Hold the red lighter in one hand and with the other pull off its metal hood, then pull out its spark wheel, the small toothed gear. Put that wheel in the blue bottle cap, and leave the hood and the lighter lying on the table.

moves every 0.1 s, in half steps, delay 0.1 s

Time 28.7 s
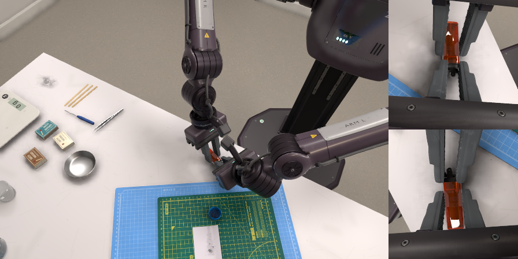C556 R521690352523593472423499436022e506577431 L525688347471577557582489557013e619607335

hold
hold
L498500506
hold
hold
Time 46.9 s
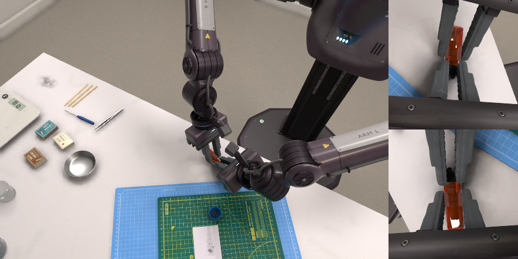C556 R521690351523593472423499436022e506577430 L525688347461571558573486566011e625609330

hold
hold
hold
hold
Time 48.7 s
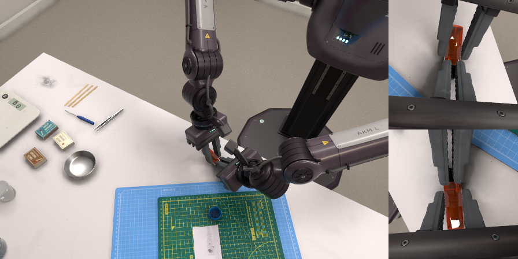C556 R521690351523593472424499435022e506577430 L525688347462573556574487566005e624608330

hold
L512518493495498494500
hold
hold
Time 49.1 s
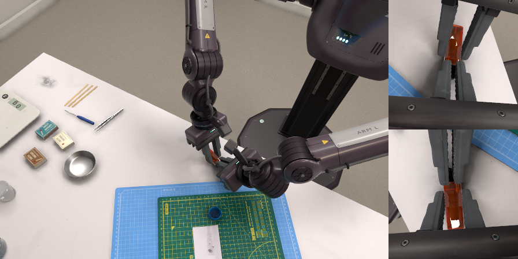C556 R521690351523593472424499435022e506577430 L525688347462574556573487567005e624608330

L513518491
R498504508 L513520491495496494500
L514520489495494494500
R495504509 L515520490496494493500
L516520488494492492500
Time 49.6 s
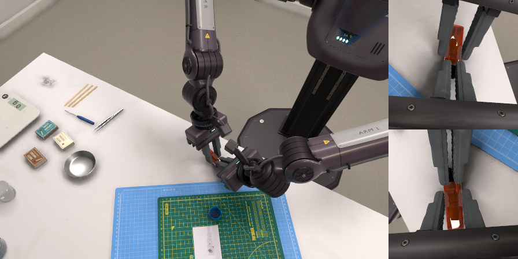C556 R521690351523593471424499435022e506577431 L525688347461574555572487568005e625608330

L517520486494490492500
R495506511 L519520487494492492500
L519522485494492492500
hold
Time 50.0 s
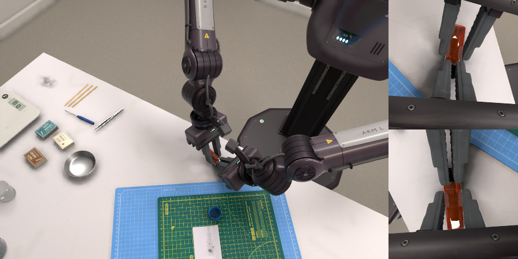C556 R521690351524593471424499435022e505577431 L525688347460575553569487571006e626607329

R493506510 L519522485494494492500
hold
hold
hold
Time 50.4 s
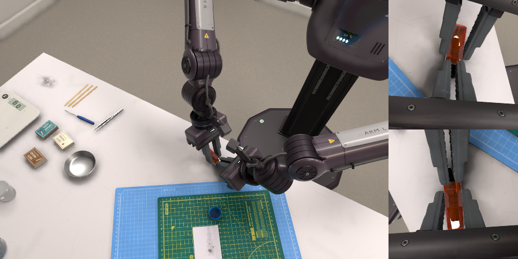C556 R522690351524593471424499435022e505577431 L526688347458575552568488572006e627607328

hold
L519522487497496491500
hold
R490506512 L520522487494496492500
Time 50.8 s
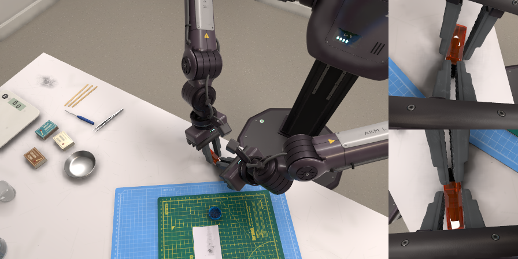C556 R522690351524593471424499435022e505577431 L526688347458575552568487573006e627607328

L522522488494494492500
R488506511 L522522488495494490500
L524522488495494490500
hold
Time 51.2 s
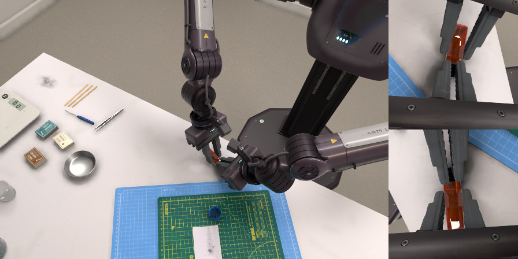C556 R522690351524593471424499435022e505577431 L526688347457575550566488574006e628607327

L524524490
hold
hold
hold
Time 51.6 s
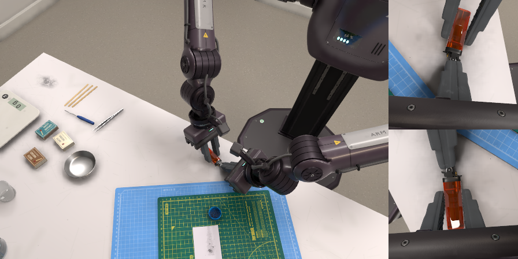C556 R521690352524593471424500436022e505577432 L529690344458577548564487576000e630607327

L502508507501500498500
hold
R502500501500500500500 L502500501500500500500
hold
hold
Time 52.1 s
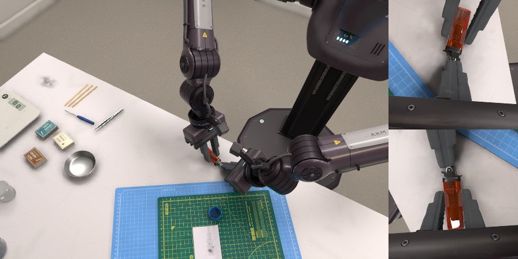C556 R520690352524593471423500436022e505577432 L529690344459577548564487576000e630607327

hold
R501500502 L499500502
L499500502500500500513
L501496502
L504494501
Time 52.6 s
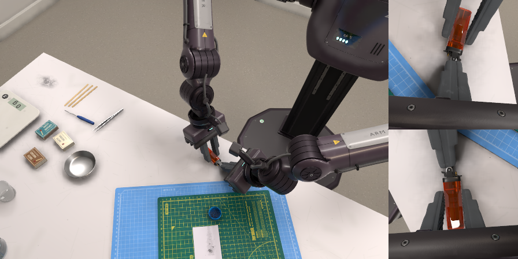C556 R520690352524593471423500436022e505577432 L528690344459578548564487576000e630606327

R502500501 L502488501499502502500
L499484504501504502500
L493484508505510504500
L490490512507514504500
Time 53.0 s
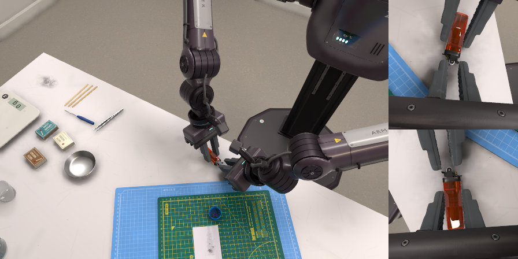C556 R520690352524593471423500436022e505577432 L528687345459577550566487574013e630605327

L490496512507514504500
L490498512505512504500
L495498509503508503500
L498500506
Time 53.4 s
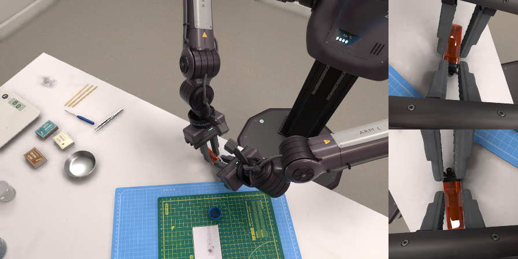C556 R520690352524593471423500436022e505577432 L525686347462573557573486567013e625607330

hold
hold
R502498501 L504498499496500499500
R502496501 L506498495492502498500
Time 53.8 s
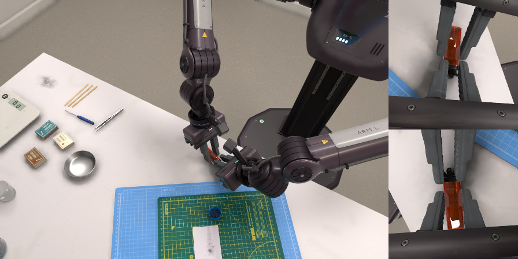C556 R520690352524593471423500436022e505577432 L525687348463573557574486566013e624608330

R502494501497500503500 L511498493486506498500
R502492501496500505500 L513498491478508498500
R502492501493500508500 L515498490471508500500
R504494501490500512500 L514500489468510503500
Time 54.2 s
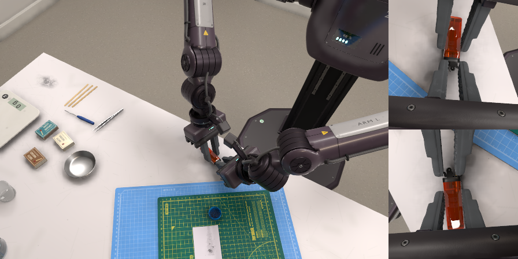C556 R520689352521593469423496436022e505576433 L526687346466581548576493564013e624603331

R504494501488500513500 L514502489465508504500
R502496501487502515500 L511504493465506506500
R503496503487502515500 L506502493465506506500
R504494501487500515500 L505502497465506506500e486468519
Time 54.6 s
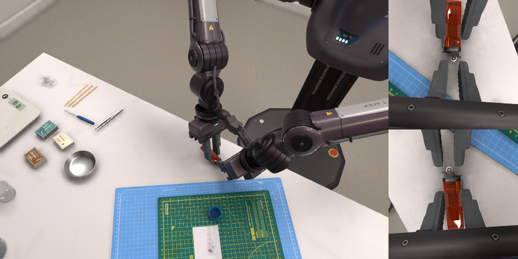C556 R520689352511591461424482437022e505576436 L528687343465589528580513559013e625595332

R502496501487500515500 L502502499465506506500
R501496502487500515500 L502502499467504507500
R504496501487500515500 L502502499471502508500e493492508
R504496501487502515500 L500502500476500510500e498506499
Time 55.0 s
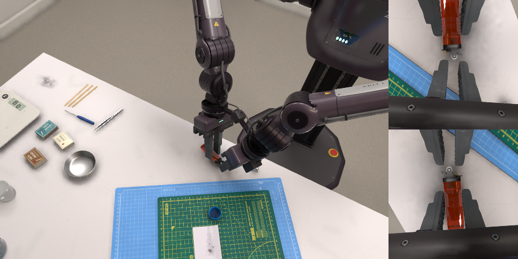C556 R521688352500587451428466440022e505576440 L529688343461592503581533549013e623588335

R504496501489502516500 L498502499484500512500
R504494501490500514500 L499502502488500513500
R504496501491500510500 L501500504491500510500
R502496501494500507500 L501498504496500507500
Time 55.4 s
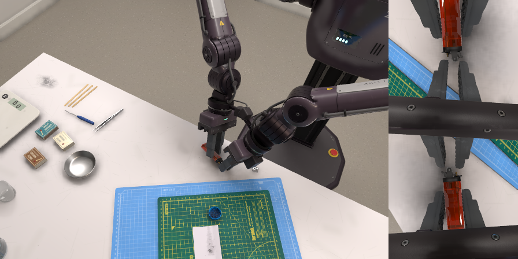C556 R521687352492583445431455443022e504576440 L528689343453588494578544545013e624588334

hold
L502498501499500502500
hold
hold
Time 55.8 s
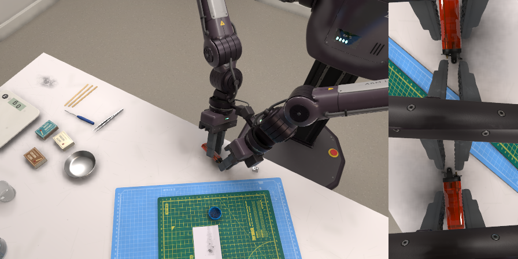C556 R521687352490582443432453444022e504577441 L528689343451587493577547544013e624588334

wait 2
L501498502
L501498504
L501500504
hold
L501498502
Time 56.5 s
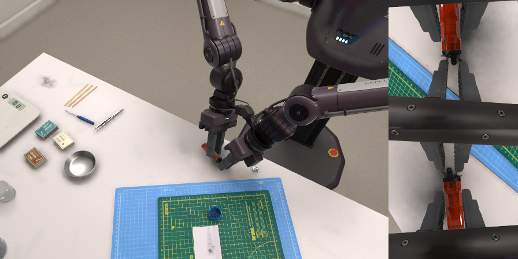C556 R521687352490582444432453444022e504577441 L527689344451587493577547544013e624588334

hold
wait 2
L501498502500500500487
hold
hold
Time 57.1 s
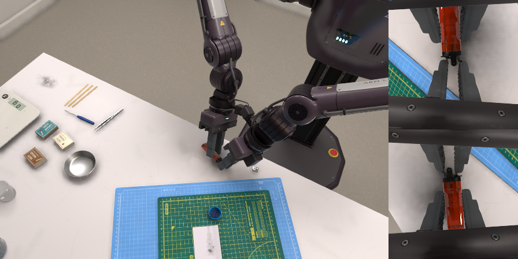C556 R521687352490582444432453444022e504577441 L527689344451587493577546544013e624588334

hold
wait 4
L502498501
R501498502 L504498499
R501500504 L505498497
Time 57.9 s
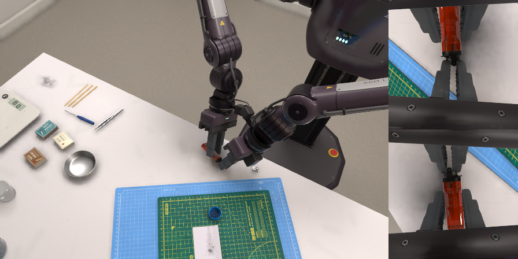C556 R521687352490582444432453444022e504577441 L527689344451587493577546544007e624588334

R498500506 L506498495
R497500510 L507498492
R497500512 L509498490
L510500486
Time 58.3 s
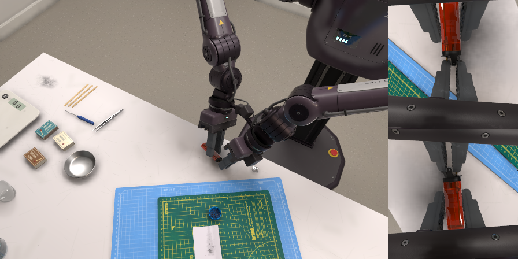C556 R521687352491581443432453444022e504577442 L527688344451587494577546544007e624588334

R495502511
L511500484
hold
hold
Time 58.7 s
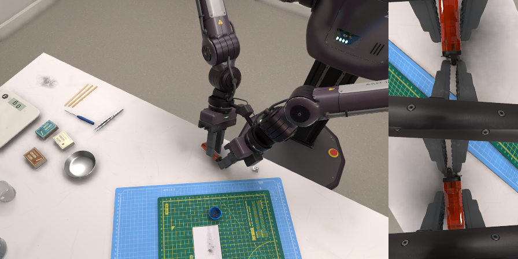C556 R521687353491581442432453444022e504578443 L527688344450587495577547544007e625588334

hold
R495502511 L511498483
R494502513
L510498482
hold
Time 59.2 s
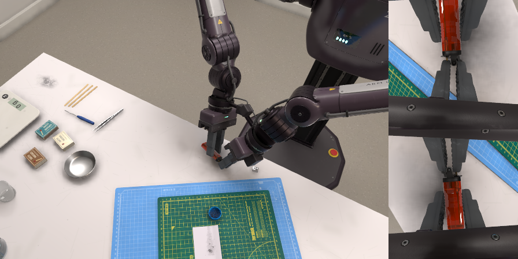C556 R521687353491581442432453444022e504578443 L527688344450587495577546544007e625588333

R494504513 L510500480
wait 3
R494504515 L512498481
L513498479
R493504517
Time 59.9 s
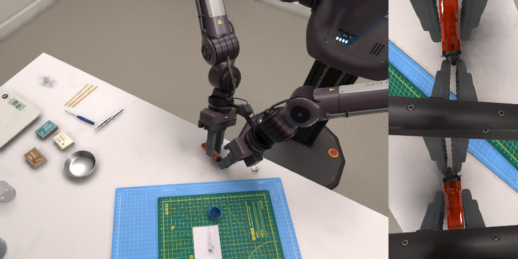C556 R521687353491581442431453445022e504578443 L527688344450587495577546544007e625588333

hold
hold
L504498499
hold
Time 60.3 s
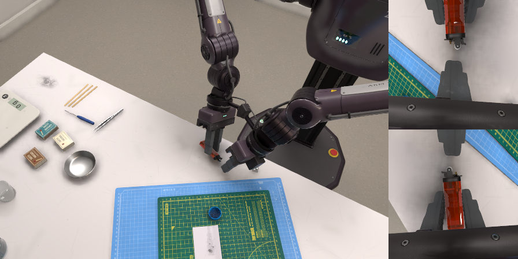C556 R520688354490582443432453444022e504578444 L528688342451587493577546544000e626588333

R502498501
L502498501500500500513
hold
hold
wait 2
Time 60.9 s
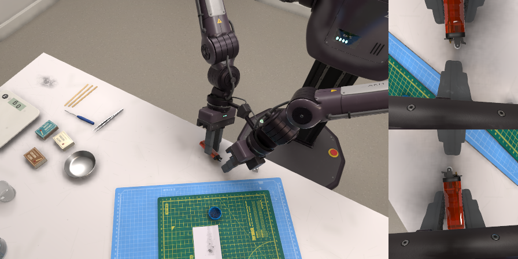C556 R520688354490582444432453444022e504578444 L528688341451587493577546544001e626588333

hold
hold
L501500504
L500500506500498500500
L499500512500496500500
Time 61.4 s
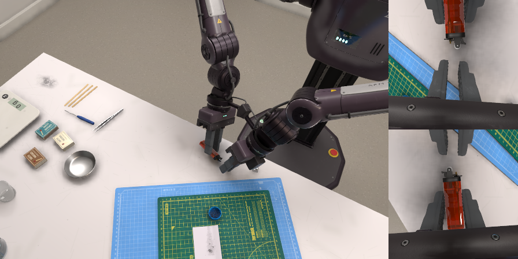C556 R520688354490582444432453444022e504578444 L528688342451587493577546544013e625588333

L497500516
L497500518499498502500
L496500513
L497500510500498500500
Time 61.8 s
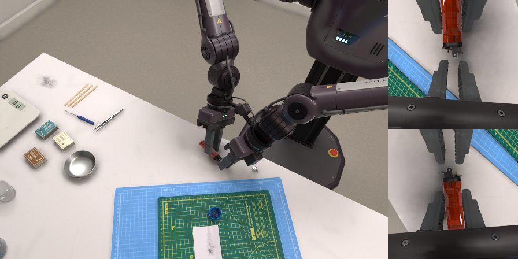C556 R519688354490582444432453444022e504578444 L527689345451587492575547546013e624589334

L498500508
hold
L501498502
hold
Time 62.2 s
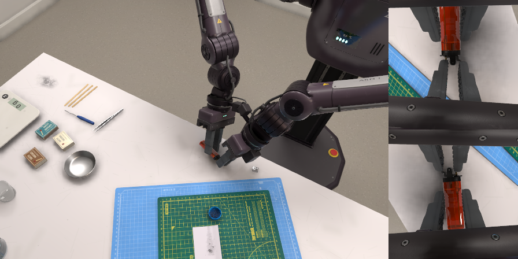C556 R520688354490582443432453444022e504578444 L526689346451587492575546547013e623589335

hold
L500498500
L498498499
L498498499
hold
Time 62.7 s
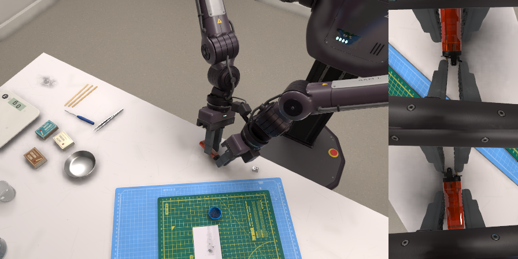C556 R519688355490582444432453444022e504578444 L526689346452587492575546547013e622589335

hold
L501498502500500500487
hold
hold
hold
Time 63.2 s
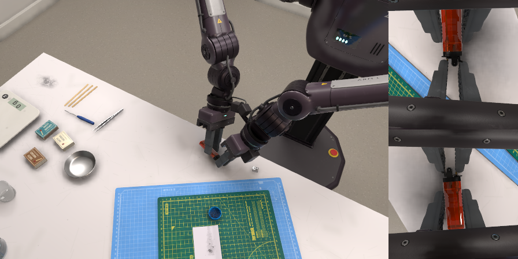C556 R519688355490582444432453444022e504578444 L526689346452587491575546547013e622589336

hold
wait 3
L502498501501500502500
R504498501502500501500 L502498501503502503500
R504498501503502503500 L502498501503502503500
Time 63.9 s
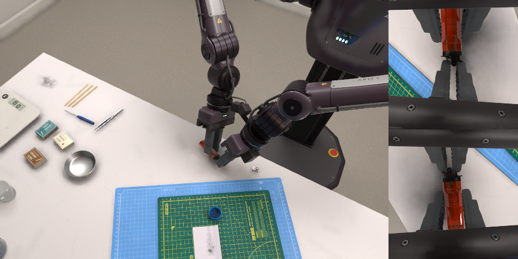C556 R519688355490582444432453444022e504578444 L526689346452587492575546547007e622590335

R504498501503502503500 L500500500503502503500
R504500501503502503500 L501502502503502503500
L501504502503502503500
R504500501502500501500 L503508503504502501500
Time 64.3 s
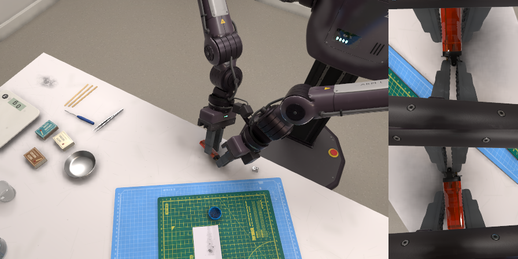C556 R519687355487583446432453444022e505576441 L526689346450586495575546547007e624590334

R504500501502500501500 L505512504
L507518506503500497500
L507522506
L508524507
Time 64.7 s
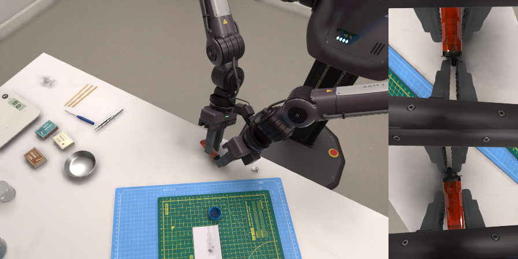C556 R520687355486583446432453445022e505576440 L526689346449586496575547547007e624591333

L508526507
L508526507504500495500
hold
hold
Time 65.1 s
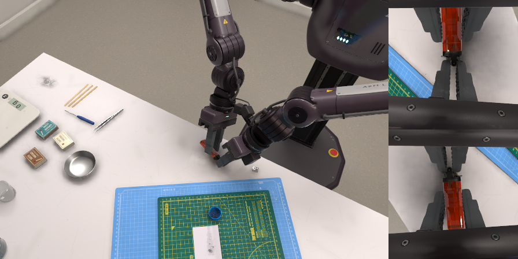C556 R520687355486583446432452445022e505576440 L526690346449586496575546547007e624591333

hold
R501500502 L509526505
R501500504 L512526501
R500502506 L515526500
R497502510 L516528496
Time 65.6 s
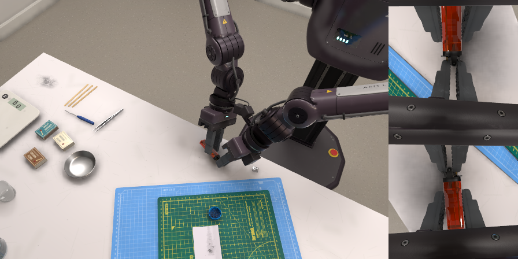C556 R520687355486583446432453444022e505576440 L526689346449586497575546548007e624591333

R497502512 L519528493
hold
R496502513 L521528492500500494500
hold
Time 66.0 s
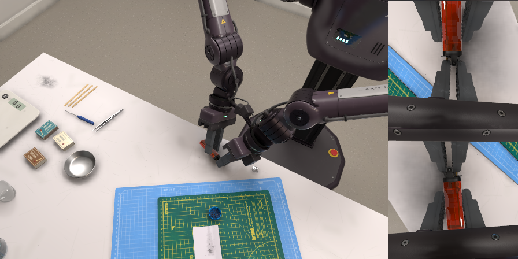C556 R520687355487583445432452445022e504576441 L526689346448585498575547547007e625592332

hold
R494502513
L522528490
R494502515
L522528488
hold
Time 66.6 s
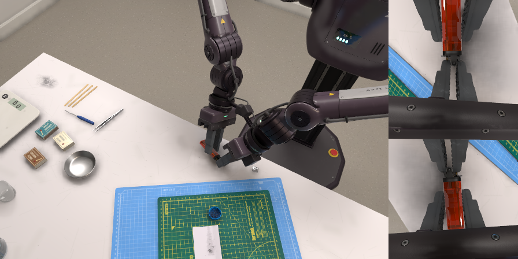C556 R520687355487582445432453445022e504577442 L526689346447585499575547547007e626592332

hold
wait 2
R493504517 L523528486
hold
R494502513
